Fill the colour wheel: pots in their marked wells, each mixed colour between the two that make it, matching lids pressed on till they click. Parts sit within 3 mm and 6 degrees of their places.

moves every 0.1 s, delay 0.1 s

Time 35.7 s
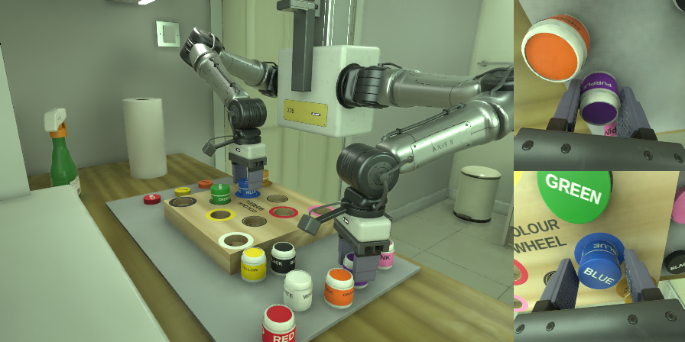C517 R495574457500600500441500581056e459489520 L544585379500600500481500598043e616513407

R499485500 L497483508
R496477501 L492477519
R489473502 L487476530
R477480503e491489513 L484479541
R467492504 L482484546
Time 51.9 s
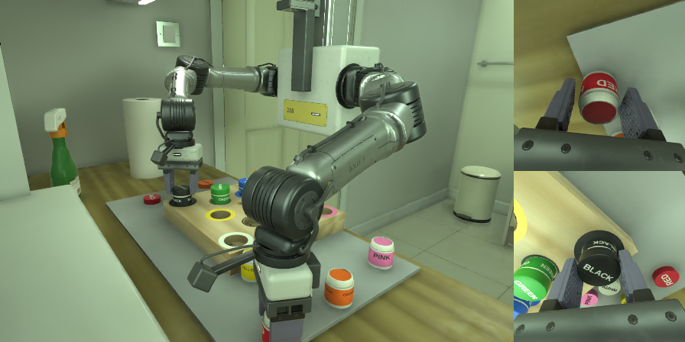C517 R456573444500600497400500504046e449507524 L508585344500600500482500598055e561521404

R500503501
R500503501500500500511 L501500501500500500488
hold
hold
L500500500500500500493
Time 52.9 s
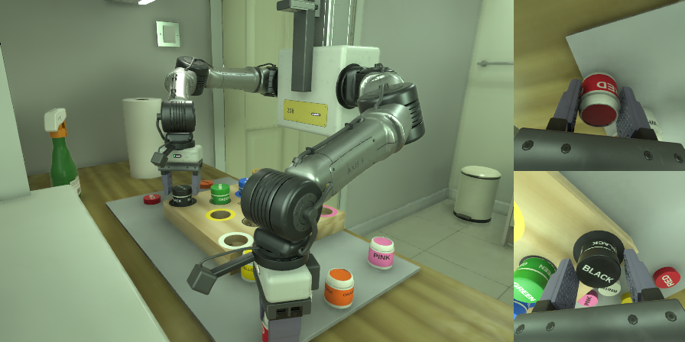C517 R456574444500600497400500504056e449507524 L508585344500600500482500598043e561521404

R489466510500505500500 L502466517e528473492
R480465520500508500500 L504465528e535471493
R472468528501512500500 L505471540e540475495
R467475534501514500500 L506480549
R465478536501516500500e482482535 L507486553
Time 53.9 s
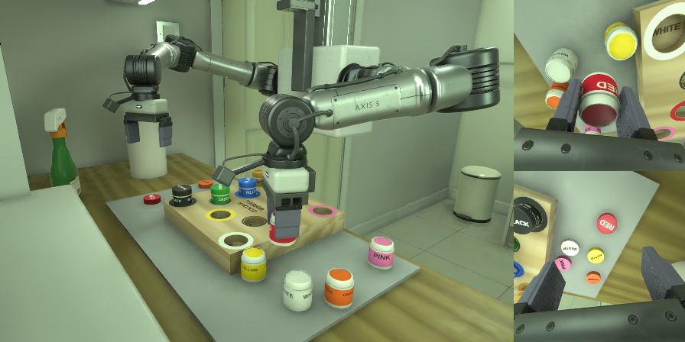C517 R429548469499600498409500542093e434490550 L512566382500600500482500598043e590506401

R462486538500517500500e491493533 L506504555
R461486538500517500500e492494530 L506504555
R461486538501516500500e494495529 L507504555
R463486536501516499500e495496526 L507505553
R467488533500515499500e496497522 L506507548
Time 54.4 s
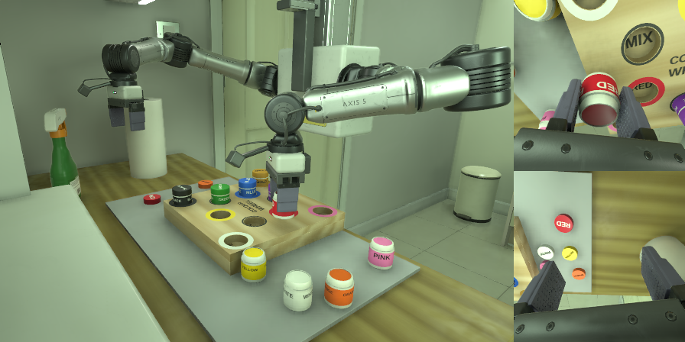C517 R409541487499600499426500567093e429486567 L514567411500600499482501598043e594505402

R472490527500512500500 L504508539501500500500
R478492521501509500500 L503509529
R487495513501506500500 L502507517
R495498506 L501504508
R499500501
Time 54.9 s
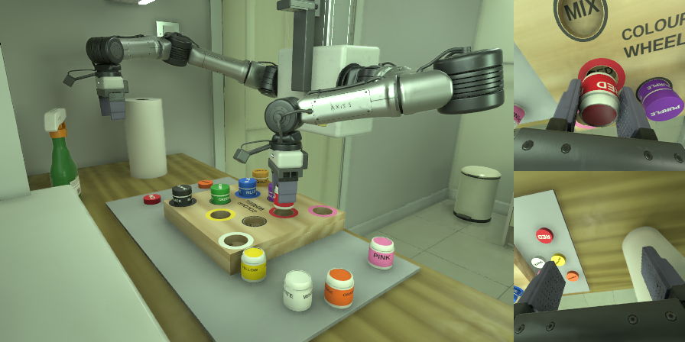C517 R395536500500600500440500580093e427486575 L516571429500600500482500598043e591506401

hold
hold
L500504499
L500509499
L500513499
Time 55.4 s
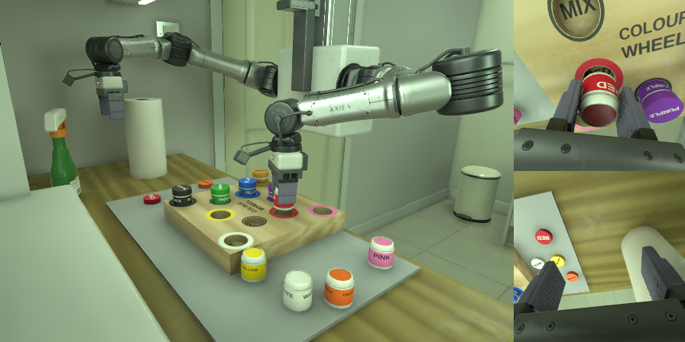C517 R395536500500600500441500581093e427485575 L516572429500600500482500598043e590507401

L500514500
L500512500
L500510500500500500512
L500506500
hold
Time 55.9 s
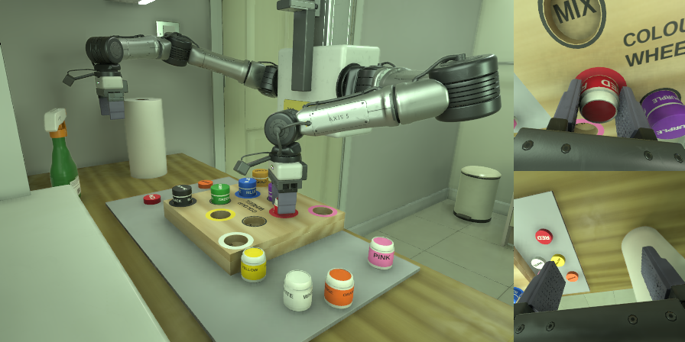C517 R395536500500600500441500581093e427485575 L516577429500600500482500598042e589509401

hold
hold
hold
L500498499
L500490500
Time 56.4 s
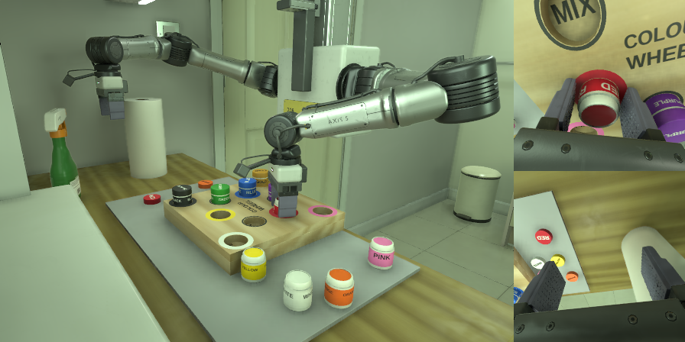C517 R395536500500600500441500581093e427486575 L516579429500600500482500598054e589510401

L500480500
L502468498e509485501
L506462494
L519473484
L532490473
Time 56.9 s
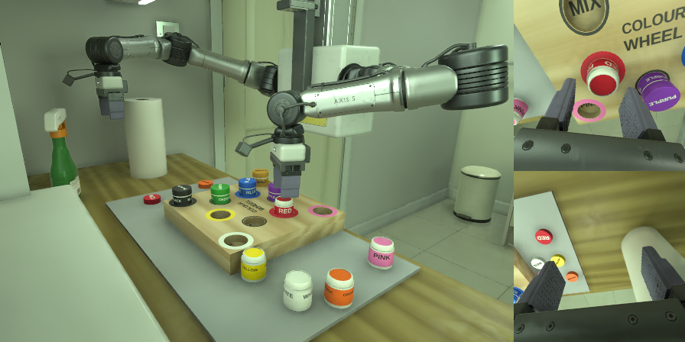C517 R395536500500600500441500581093e427486575 L518565427500600500482500598054e593505402

L540505467
L540511466
L539514466
L539514466
L539514466
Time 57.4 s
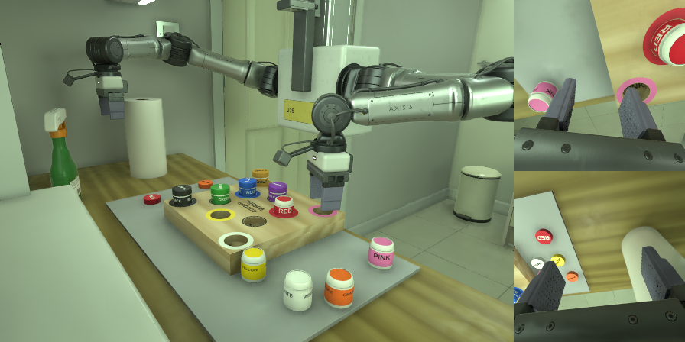C517 R395536500500600500441500581093e427486575 L537569411500600500482500598054e616510407

L539514467
L536513469
L532511472
L525509478
L518507484
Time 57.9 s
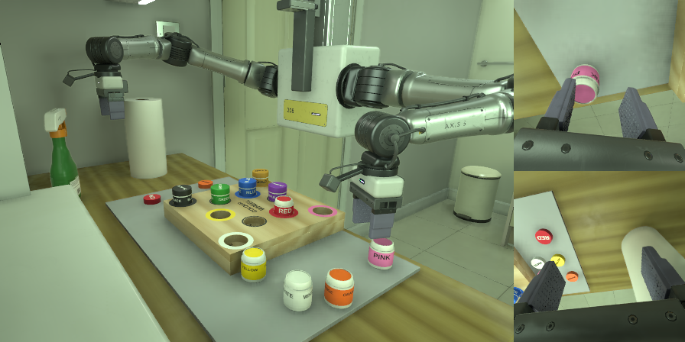C517 R395536500500600500441500581093e427486575 L556575396500600500482500598054e634515415

L509504491
L503501497
hold
hold
L499506500
L499513500
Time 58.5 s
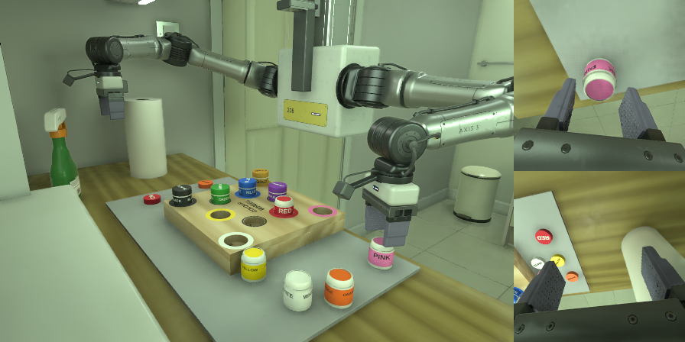C517 R395536500500600500441500581093e427486575 L560576393500600500482500598054e637516417

L500518501
L500518501
L500515500
L500510500
L500505500
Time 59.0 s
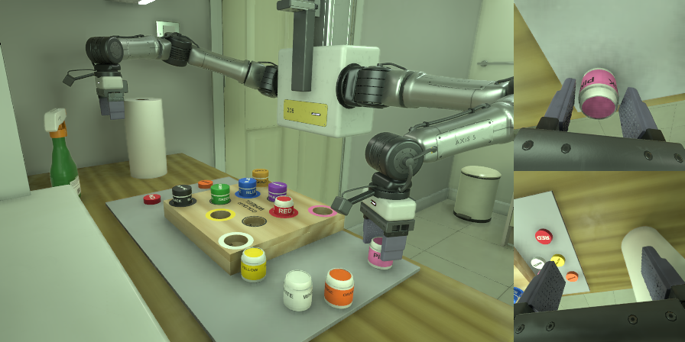C517 R395536500500600500441500581093e427486575 L560584394500600500482500598054e635516416

hold
hold
L500500500500500500484
hold
hold
hold
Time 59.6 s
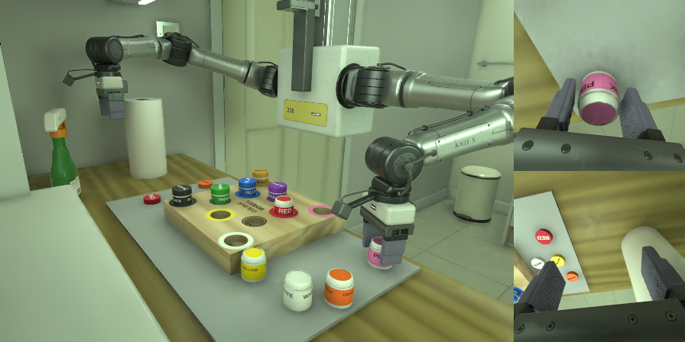C517 R395536500500600500441500581093e427486575 L560585394500600500482500598050e635516416

hold
hold
L500498500500500500493
L498492503500500500504
L495484508
L490478519
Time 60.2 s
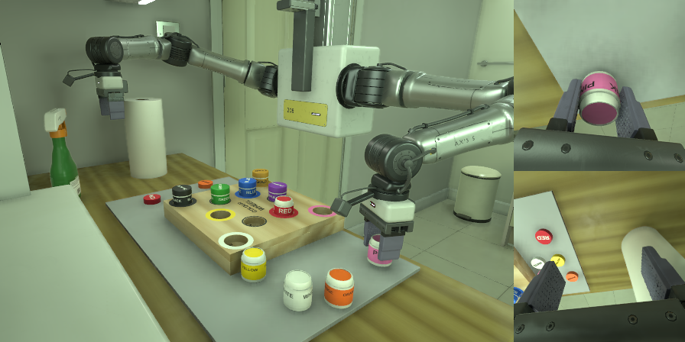C517 R395536500500600500441500581093e427486575 L559583394500600500482500598043e635516416

L485477529
L480479538
L477483543
L476486545
Re500500500 L477489545e473491487
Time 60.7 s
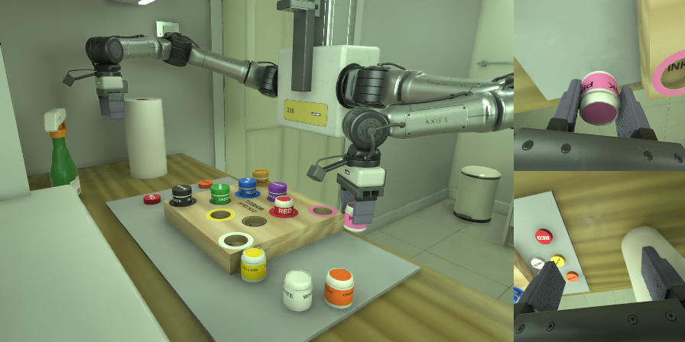C517 R395536500500600500441500581093e427486575 L550573411500600499482501598042e632515414

L478491542
L480493537
L485500529
L490504520
L495504510
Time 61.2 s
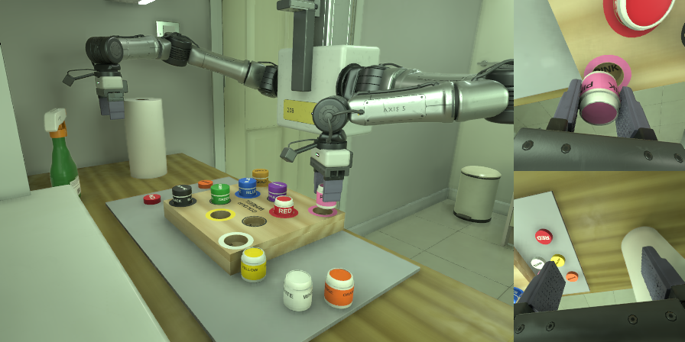C517 R395536500500600500441500581093e427486575 L540570429500600500482500598042e618511407

hold
hold
hold
hold
L500505500
L500509500
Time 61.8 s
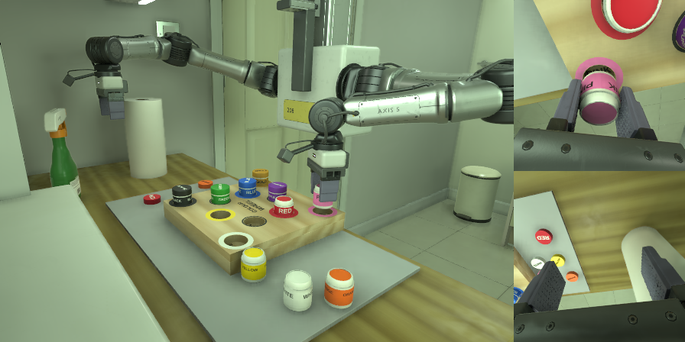C517 R395536500500600500441500581093e427486575 L539571431500600500482500598042e615511406

L500513500
L500513500
L500512500
L500510500500500500512
hold
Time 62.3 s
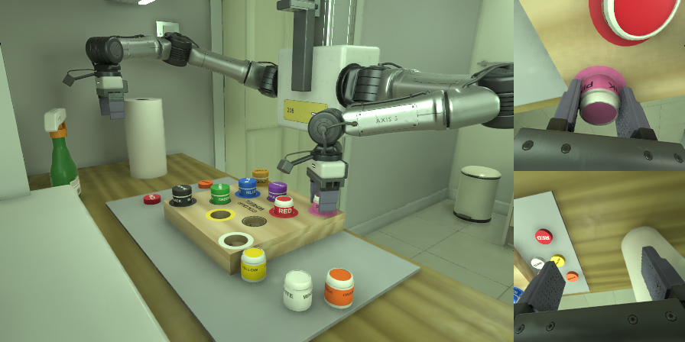C517 R395536500500600500441500581093e427486575 L539577431500600500482500598042e614512406

hold
hold
L500499500
L500491500
L500480499
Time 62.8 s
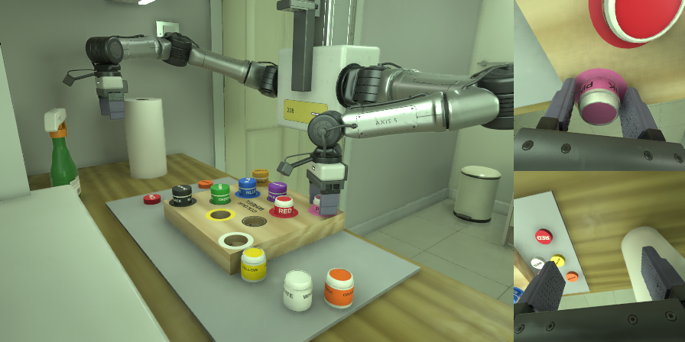C517 R395536500500600500441500581093e427486575 L539578431500600500482500598054e614513406

L499467497
L497461491500502500500
L491472475500505500500e502491501
L485488459500508500500e497493499
L481502450500510500500e491496497
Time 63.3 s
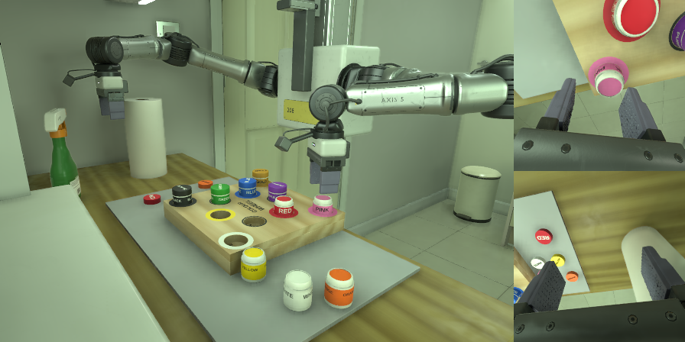C517 R395536500500600500441500581093e427485575 L537564424500600500486500599054e616509407

L481508449500510500500e487499496
L481511449499510500500e484497496
L481512449499510500500e480499495
L481511448499510500500e478499495
L481511449500510500500
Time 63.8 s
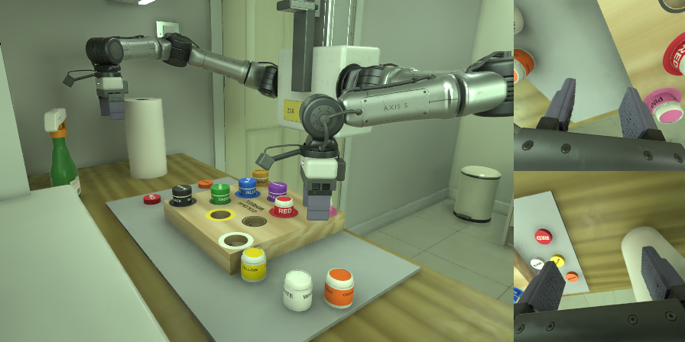C517 R395536500500600500441500581093e427486575 L528568398500600500504500600054e609508404

L481511449499510500500
L482512450499510500500
L483511453499509500500
L485511458500508500500
L488510468499507501500
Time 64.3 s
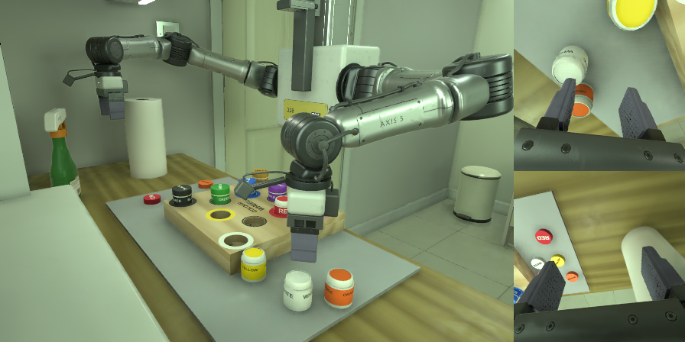C517 R395536500500600500441500581093e427485575 L520573373500600500520500598054e595509402

L492511479499505500500
L496507490
hold
hold
hold
L500507500
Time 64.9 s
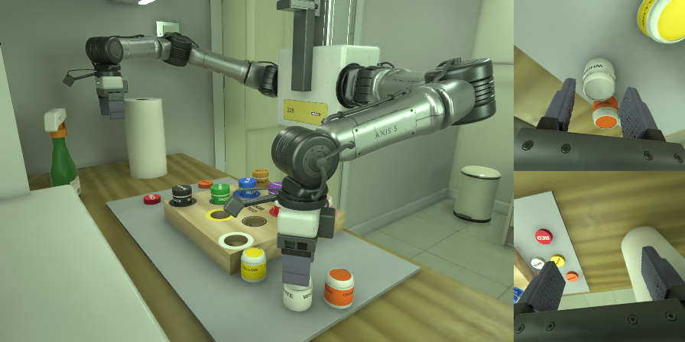C517 R395536500500600500441500581093e427485575 L517576365500600500526500597054e588511401

L499514500e496502500
L500519500e495503500
L500518500
L501516500
L500511500
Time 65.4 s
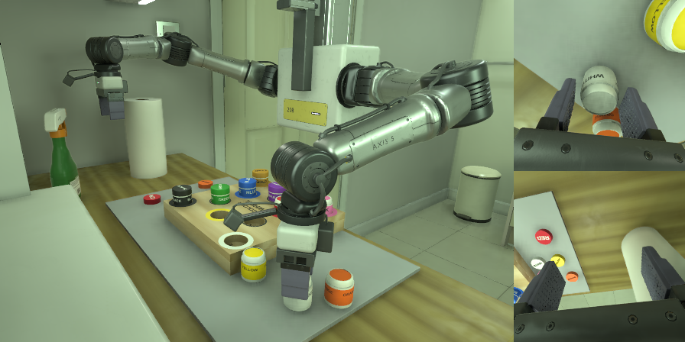C517 R395536500500600500441500581093e427485575 L517583365500600500526500597054e586512401

hold
hold
hold
L500500500500500500484
hold
hold
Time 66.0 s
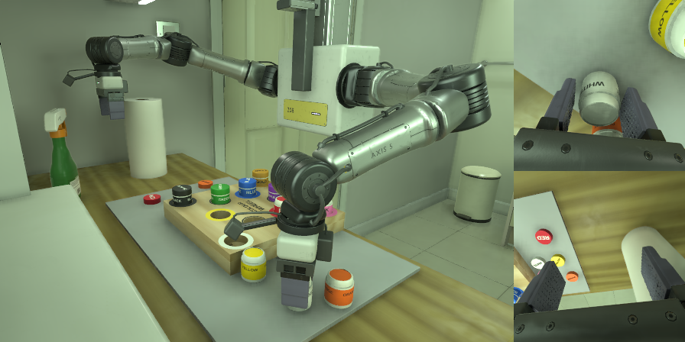C517 R395536500500600500441500581093e427485575 L517585365500600500526500597054e586513401

hold
hold
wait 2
L500500500500500500493
L500495500
L499486501500500500504
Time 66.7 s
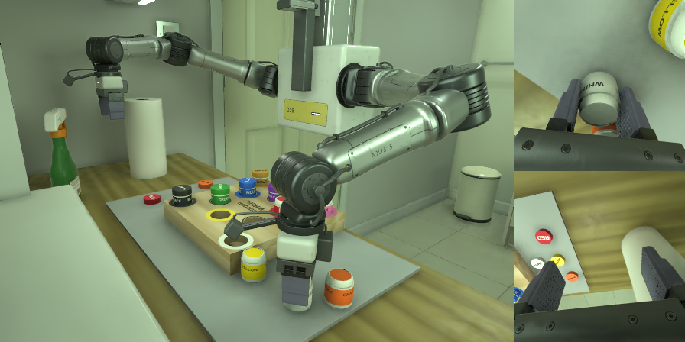C517 R395536500500600500441500581093e427485575 L517585365500600500526500597043e586513401

L496474505500502501500
L490465512500505500500
L483465522500509500500
L474474532500513500500e488485501
L469486539500516500500
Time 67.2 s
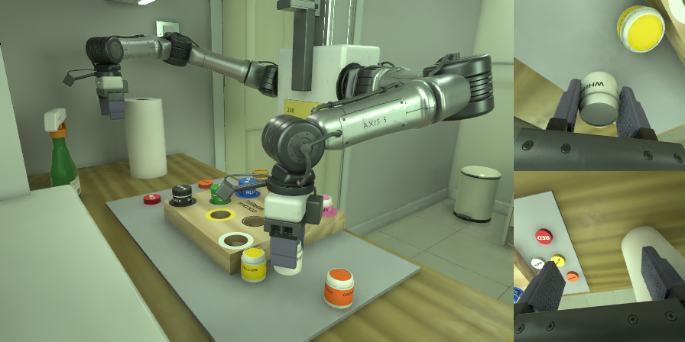C517 R395536500500600500441500581093e427485575 L512571371500600499534501594043e587509401

L466494542500517500500
L468500541501517500500
L470503538501516500500
L475504531500513500500
L481505524500509500500e482498503
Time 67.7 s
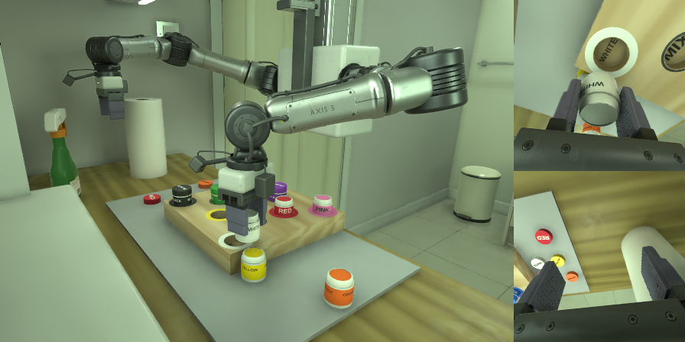C517 R395536500500600500441500581093e427485575 L495570391500600500560500580043e576506402

L489505515500506500500
hold
hold
hold
hold
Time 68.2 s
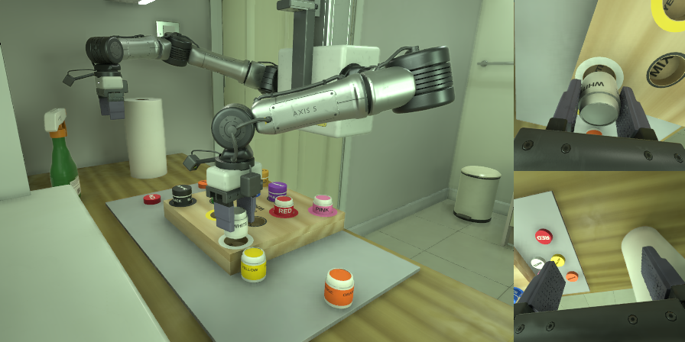C517 R395536500500600500441500581093e427486575 L491571396500600500565500576043e570506402

hold
L499504500
L499509500
L499513501
L500514500
L500513500
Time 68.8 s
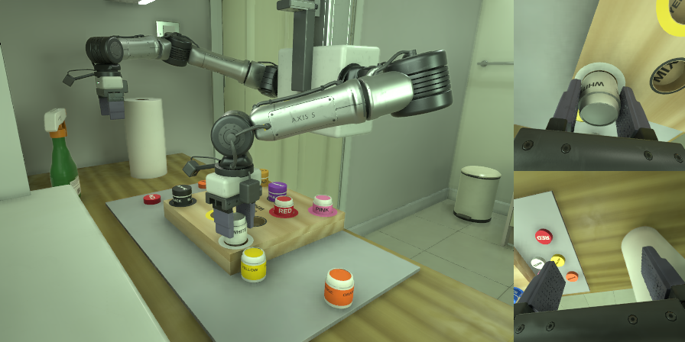C517 R395536500500600500441500581093e427486575 L491575396500600500565500576043e570508402

L500511500500500500512
L500505500
hold
hold
hold
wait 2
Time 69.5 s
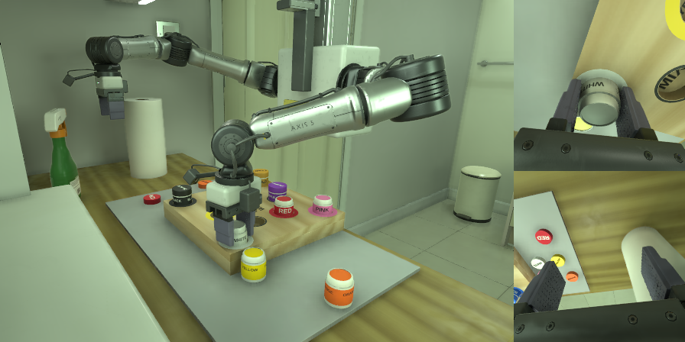C517 R395536500500600500441500581093e427486575 L491578396500600499565501576043e569509402

hold
L499499500
L499491500
L500482500
L502471497500501500500
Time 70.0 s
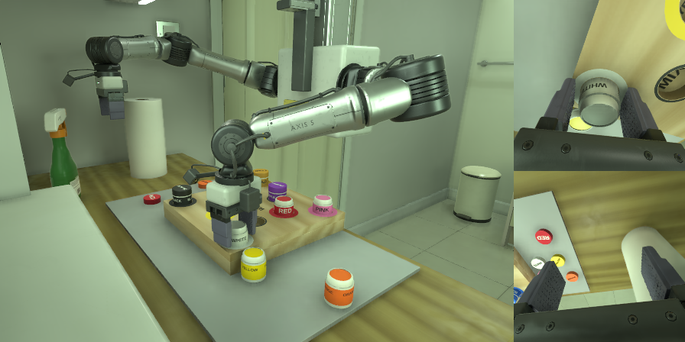C517 R395536500500600500441500581093e427486575 L491578396500600500565500576055e569509402

L505468493500503500500
L511480483500508500500e512490499
L516497474500513500500
L518512471500514500500
L515519476500512500500
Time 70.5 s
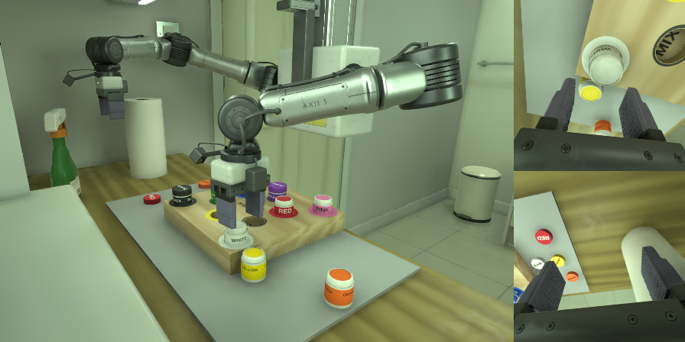C517 R395536500500600500441500581093e427486575 L495567390500600499573501569055e574505402

L509522486500507500500
L504520493500503500500
L501512498500501500500
hold
hold
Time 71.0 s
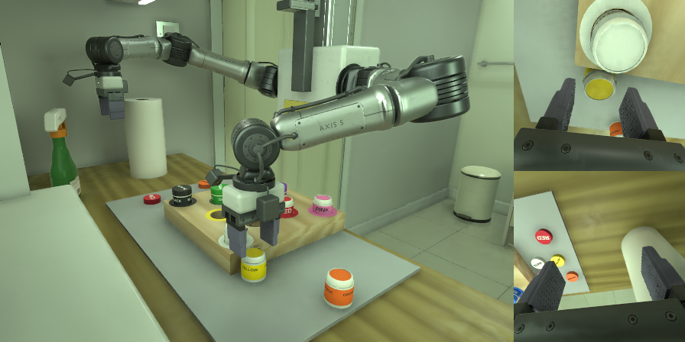C517 R395536500500600500441500581093e427486575 L500576383500600500580500559055e577510401

hold
L500506500
L500513500
L500518500
L500518501
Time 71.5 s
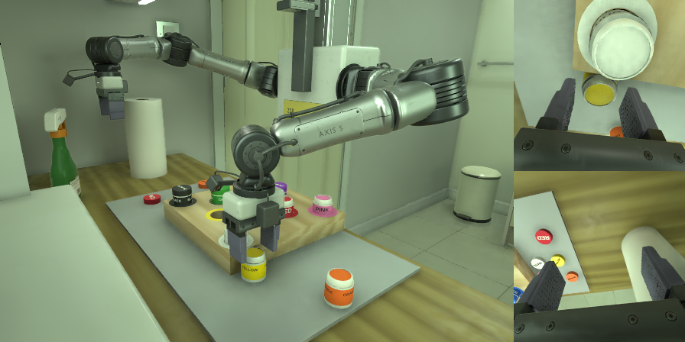C517 R395536500500600500441500581093e427486575 L500580383500600500580500559055e576511401

L500515500
L500511500e497501501
hold
L500501500
hold
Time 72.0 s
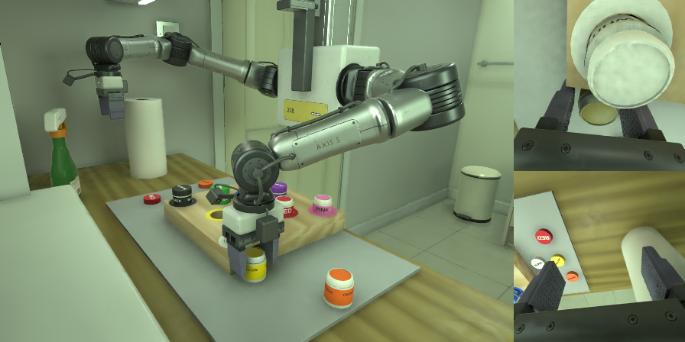C517 R395536500500600500441500581093e427485575 L499585383500600500580500559055e575513401

L500501500500500500483
hold
hold
hold
hold
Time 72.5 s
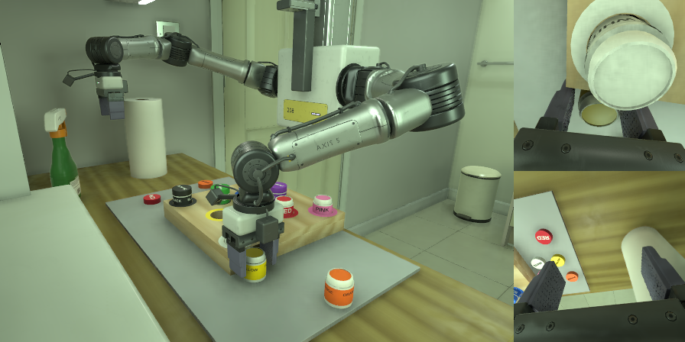C517 R395536500500600500441500581093e427486575 L499586383500600500580500559053e575513401

hold
hold
hold
L500494500500500500493
L500485500
L500473499500500500504
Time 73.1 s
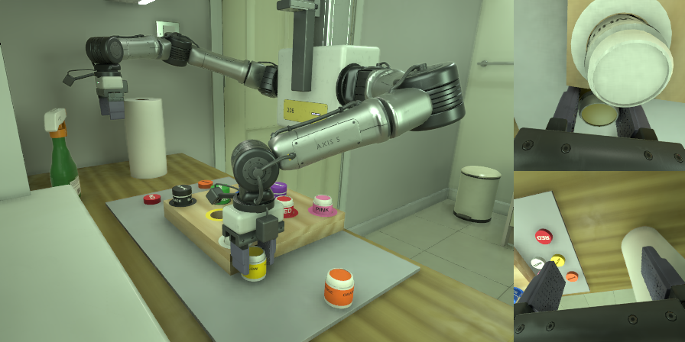C517 R395536500500600500441500581093e427486575 L499584383500600500580500559043e575513401

L501462499
L499454502500499500500
L497451507500498500500e503479501
L492461519500495499500e498482502
L486479534500490499500e490486503
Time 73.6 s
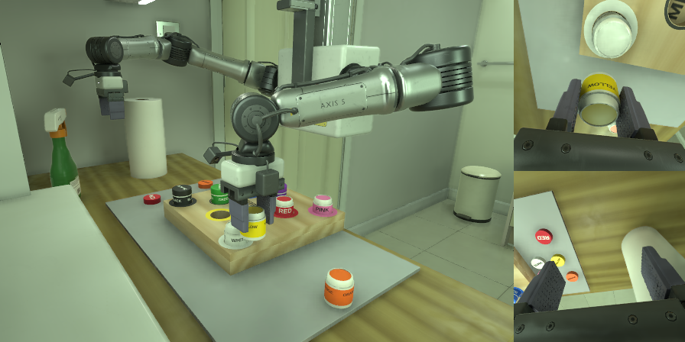C517 R395536500500600500441500581093e427486575 L499563385499600499579501561043e578505401

L481497547501486500500e484492503
L479505551501485500500
L479508550500485500500
L480510549500485500500
L481512547501486500500
